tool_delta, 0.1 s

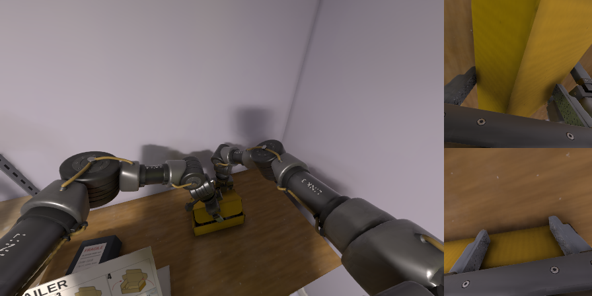R -7 677 523, -7 100 -2, 96 7 26, 90. L -20 597 399, 25 93 25, -26 -19 95, 110. Base. Camera 1547, 0 57 82, 100 0 0

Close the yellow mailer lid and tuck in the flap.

R499500500500500499501 L502513505497500499496 B500500500
